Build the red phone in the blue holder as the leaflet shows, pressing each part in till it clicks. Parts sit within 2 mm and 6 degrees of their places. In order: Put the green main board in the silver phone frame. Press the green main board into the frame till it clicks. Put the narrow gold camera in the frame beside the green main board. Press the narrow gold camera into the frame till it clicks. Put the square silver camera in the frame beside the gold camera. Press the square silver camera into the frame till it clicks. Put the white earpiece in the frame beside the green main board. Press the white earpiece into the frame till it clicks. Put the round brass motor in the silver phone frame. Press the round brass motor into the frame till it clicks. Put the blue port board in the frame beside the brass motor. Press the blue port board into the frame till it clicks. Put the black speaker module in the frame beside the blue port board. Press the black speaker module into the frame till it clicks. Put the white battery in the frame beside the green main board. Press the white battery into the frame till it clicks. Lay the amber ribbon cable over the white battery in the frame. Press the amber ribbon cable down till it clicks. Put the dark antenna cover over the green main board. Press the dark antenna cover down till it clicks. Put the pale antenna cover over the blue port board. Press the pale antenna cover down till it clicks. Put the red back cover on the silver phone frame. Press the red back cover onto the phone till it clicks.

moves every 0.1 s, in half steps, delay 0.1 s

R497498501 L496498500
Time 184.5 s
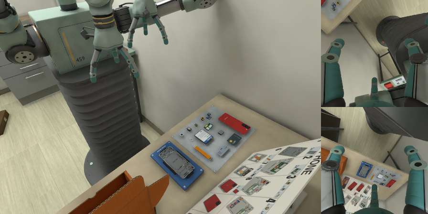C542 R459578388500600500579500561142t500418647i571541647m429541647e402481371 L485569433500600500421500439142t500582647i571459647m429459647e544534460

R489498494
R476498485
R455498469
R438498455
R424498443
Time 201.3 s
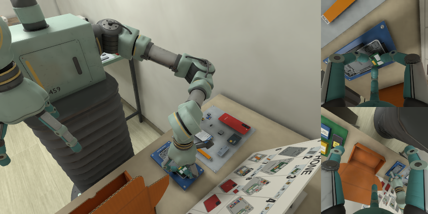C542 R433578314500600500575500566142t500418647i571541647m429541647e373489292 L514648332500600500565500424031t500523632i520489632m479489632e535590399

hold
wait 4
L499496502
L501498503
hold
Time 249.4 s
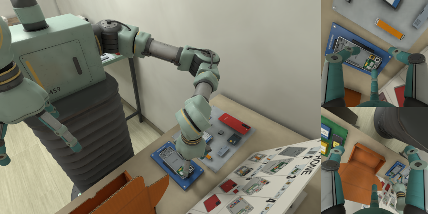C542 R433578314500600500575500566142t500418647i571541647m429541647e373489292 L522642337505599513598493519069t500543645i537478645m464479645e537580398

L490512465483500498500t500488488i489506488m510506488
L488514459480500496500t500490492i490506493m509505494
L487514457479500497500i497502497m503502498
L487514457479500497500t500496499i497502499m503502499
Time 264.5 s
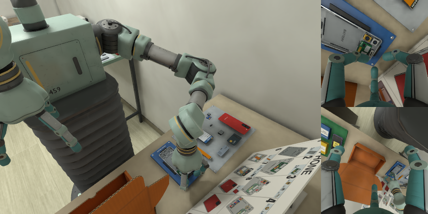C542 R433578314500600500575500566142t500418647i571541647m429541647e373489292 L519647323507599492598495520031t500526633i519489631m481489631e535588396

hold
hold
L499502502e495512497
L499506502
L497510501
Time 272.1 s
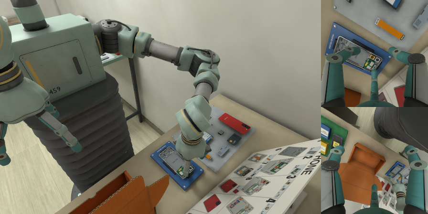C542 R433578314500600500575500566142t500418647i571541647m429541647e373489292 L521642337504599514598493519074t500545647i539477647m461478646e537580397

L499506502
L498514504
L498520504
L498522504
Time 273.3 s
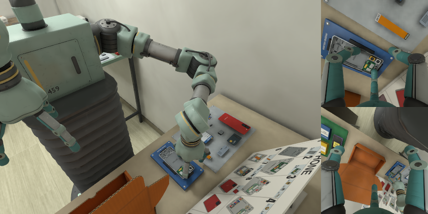C542 R432578314500600500575500566142t500418647i571541647m429541647e374489291 L521646337504600509598495519071t500545647i539477646m465479643e537584399

L501488507m491496506
L500476504m490496505
L496476503
Lm492498502
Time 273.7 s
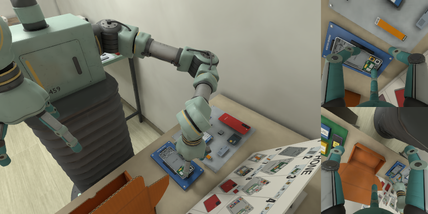C542 R433578314500600500575500566142t500418647i571541647m429541647e374489292 L522643338504599512598494519076t500545647i539477647m459475649e537581398

Lm494500500
Lm502502498
Lm506502497
hold
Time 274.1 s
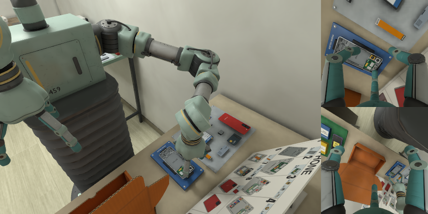C542 R433578314500600500575500566142t500418647i571541647m429541647e373489292 L521642338504599514598493519076t500545647i539477647m458477648e537580398

L502492513m503501499
L507480529
L515476561
L523478592503500499500
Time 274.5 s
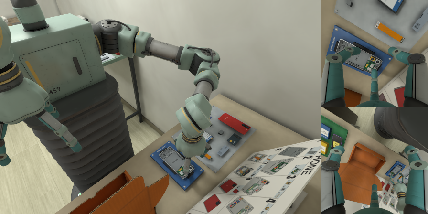C542 R433578314500600500575500566142t500418647i571541647m429541647e373489292 L522640341504599514598493519074t500545647i539477647m461477647e538579401

L531488619
L534494630505500498500
L535498636505500498500
L534498637505500498500
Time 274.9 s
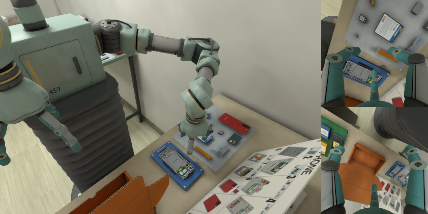C542 R433578314500600500575500566142t500418647i571541647m429541647e373489292 L528639361505599516598492519074t500545647i539477647m461477647e541576420

L534500637505500498500
L534502635505500498500
L530508621505500498500
L525518600505500498500
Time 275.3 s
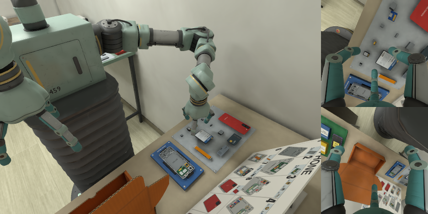C542 R433578314500600500575500566142t500418647i571541647m429541647e373489292 L535640383506598518598490519074t500545647i539477647m461477647e539573442

L516520570
L507514538
L501504514
hold
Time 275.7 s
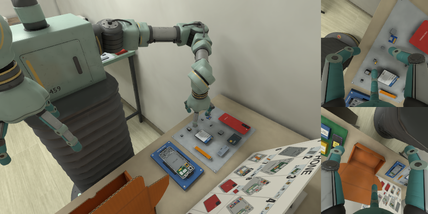C542 R433578314500600500575500566142t500418647i571541647m429541647e373489292 L537642392506598520598490519074t500545647i539477647m461477647e537572450

hold
hold
L497508501
L499518502
L497522501
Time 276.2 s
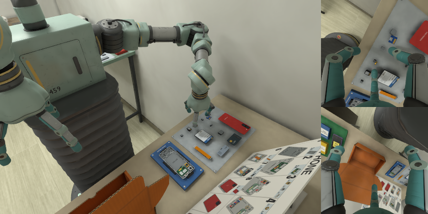C542 R433578314500600500575500566142t500418647i571541647m429541647e373489292 L537643393506598520598490519074t500545647i539477647m461477647e537572450

L498516499
L498508499
hold
L503498506
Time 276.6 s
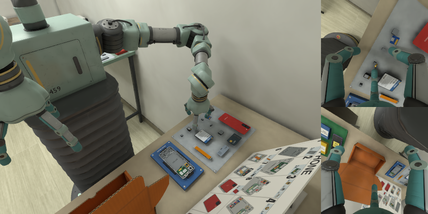C542 R433578314500600500575500566142t500418647i571541647m429541647e373489292 L537646393506598520598490519074t500545647i539477647m461477647e537574450

L508498511
L513498514
L515498515
L516496516
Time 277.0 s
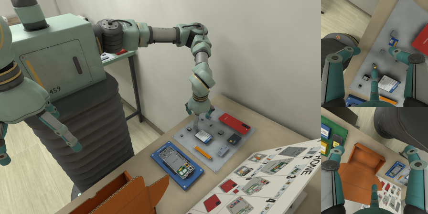C542 R433578314500600500575500566142t500418647i571541647m429541647e373489292 L539647394506598520598490519074t500545647i539477647m461477647e536573451

L515496515
L510494510
L504488505
L499480502
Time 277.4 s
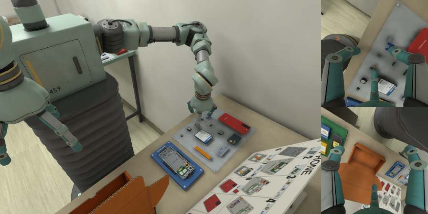C542 R433578314500600500575500566142t500418647i571541647m429541647e373489292 L541647396506598520598490519074t500545647i539477647m461478647e536573453

L497476501
L496480500
hold
L497494501
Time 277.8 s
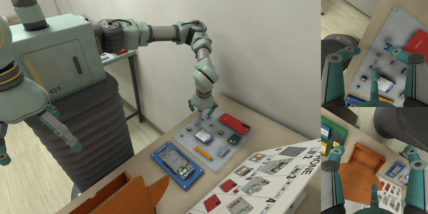C542 R433578314500600500575500566142t500418647i571541647m429541647e373489292 L542644396506598520598490519074t500545647i539477647m461478647e536571454

hold
hold
hold
L498494508500490500500
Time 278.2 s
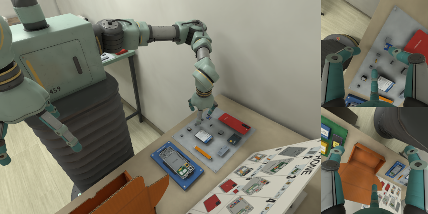C542 R433578314500600500575500566142t500418647i571541647m429541647e373489292 L542643396506598520598490519074t500545647i539477647m461478647e536571454

L500492513500478500500
L500490516500464500500
L500492513500456500500
L500492509500452500500
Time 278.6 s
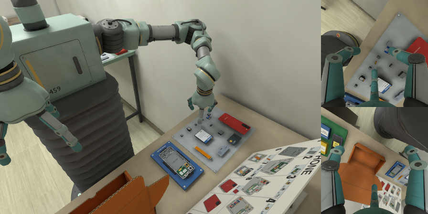C542 R433578314500600500575500566142t500418647i571541647m429541647e373489292 L542643398504598520594490531074t500545647i539477647m461478647e535571455

L500494509500450500500
L500494509501450498500
L500494509500452500500
L499494506500466500500
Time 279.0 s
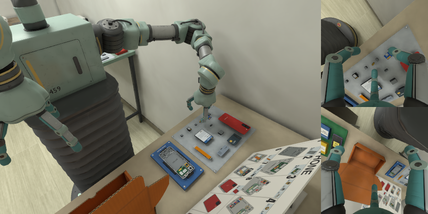C542 R433578314500600500575500566142t500418647i571541647m429541647e373489292 L542642400498598521582490556074t500545647i539477647m461478647e535571456

hold
L497496501
hold
hold
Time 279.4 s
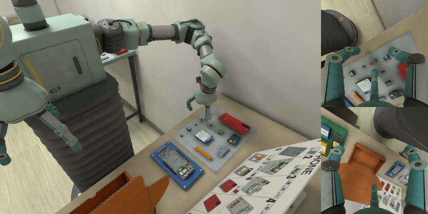C542 R433578314500600500575500566142t500418647i571541647m429541647e373489292 L542642400495598520575490565074t500545647i539477647m461478647e534571457

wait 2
L497506501
L498514504
L498518504
L496514503
hold
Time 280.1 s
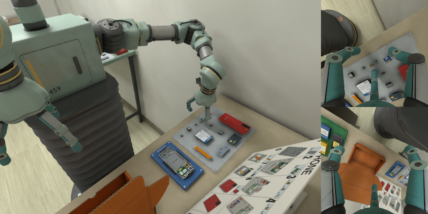C542 R433578314500600500575500566142t500418647i571541647m429541647e373489292 L542644401495598520575490565074t500545647i539477647m461478647e534572457

hold
L495498502
L491498504
L490498506
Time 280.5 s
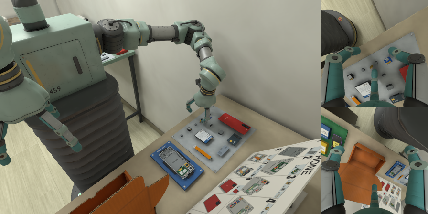C542 R433578314500600500575500566142t500418647i571541647m429541647e373489292 L542645401495598520575490565074t500545647i539477647m461478647e534572457

L490496506
L490496506
L491496504
L491498504
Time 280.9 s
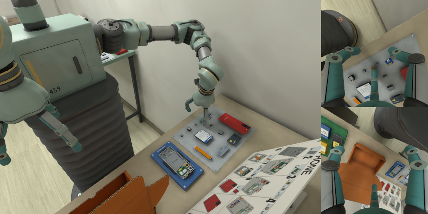C542 R433578314500600500575500566142t500418647i571541647m429541647e373489292 L541645402495598520575490565074t500545647i539477647m461478647e534572458

L491498504
L490498506
L490496506
L490496506
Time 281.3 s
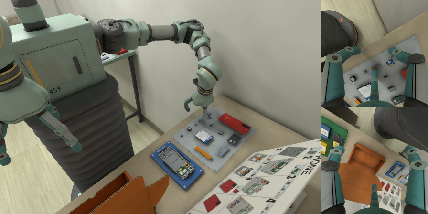C542 R433578314500600500575500566142t500418647i571541647m429541647e373489292 L540645402495598520575490565074t500545647i539477647m461478647e533572458

L491496504
L492492502
L495486502
L497476501
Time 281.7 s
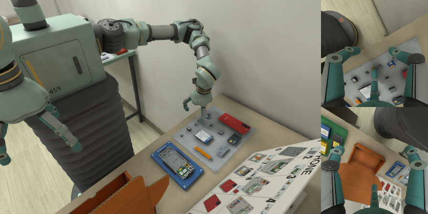C542 R433578314500600500575500566142t500418647i571541647m429541647e373489292 L539645403495598520575490565074t500545647i539477647m461478647e533572459

L497472501
L497476501
hold
hold
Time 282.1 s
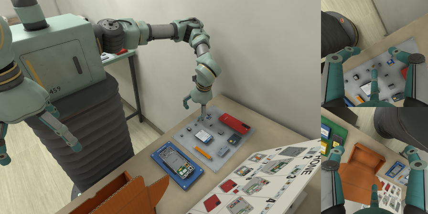C542 R433578314500600500575500566142t500418647i571541647m429541647e373489292 L539641403495598520575490565074t500545647i539477647m461478647e533570460

hold
hold
L505504496
L510512494
L510518494
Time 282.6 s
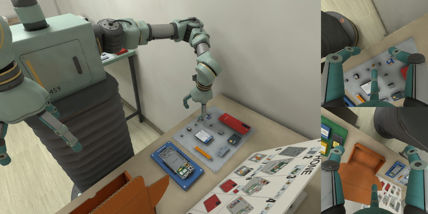C542 R433578314500600500575500566142t500418647i571541647m429541647e373489292 L539641403495598520575490565074t500545647i539477647m461478647e533571459

L505520496
L501518498
L497516501
L495510502
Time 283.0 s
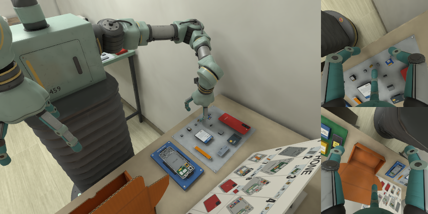C542 R433578314500600500575500566142t500418647i571541647m429541647e373489292 L540645402495598520575490565074t500545647i539477647m461478647e534572458

L492504502
L491500504
L491496504
L491496504
